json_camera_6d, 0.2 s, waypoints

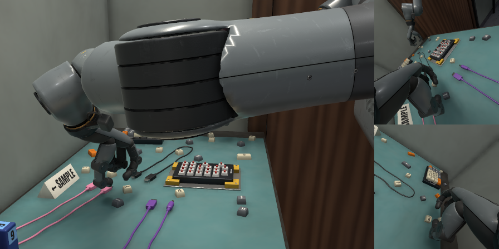R 77 4 1144, 1 97 25, -90 -10 42, 15, tips 17 25 108, 26 68 109, 6 44 74, -13 40 67. L -138 113 747, -1 97 25, -49 22 -84, 14, tips 17 -25 108, 26 -67 109, 6 -44 75, -13 -40 67. Camera 348, 0 -97 -26
{"right": {"position": [0.077, 0.004, 1.144], "rotation": [-0.430, 0.232, -0.873, -0.903, -0.099, 0.418], "gripper": 0.015, "thumb": [0.017, 0.025, 0.108], "index": [0.026, 0.068, 0.109], "middle": [0.006, 0.044, 0.074], "ring": [-0.013, 0.040, 0.067]}, "left": {"position": [-0.138, 0.113, 0.747], "rotation": [0.869, 0.131, -0.476, -0.494, 0.218, -0.842], "gripper": 0.014, "thumb": [0.017, -0.025, 0.108], "index": [0.026, -0.067, 0.109], "middle": [0.006, -0.044, 0.075], "ring": [-0.013, -0.040, 0.067]}}

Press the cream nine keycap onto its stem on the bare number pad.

{"right": {"position": [0.076, 0.012, 1.146], "rotation": [-0.433, 0.227, -0.872, -0.901, -0.106, 0.420], "gripper": 0.014, "thumb": [0.017, 0.024, 0.107], "index": [0.026, 0.068, 0.109], "middle": [0.006, 0.044, 0.075], "ring": [-0.013, 0.040, 0.067]}, "left": {"position": [-0.138, 0.121, 0.748], "rotation": [0.864, 0.128, -0.487, -0.504, 0.216, -0.836], "gripper": 0.015, "thumb": [0.017, -0.025, 0.108], "index": [0.026, -0.068, 0.109], "middle": [0.006, -0.044, 0.074], "ring": [-0.013, -0.040, 0.066]}}
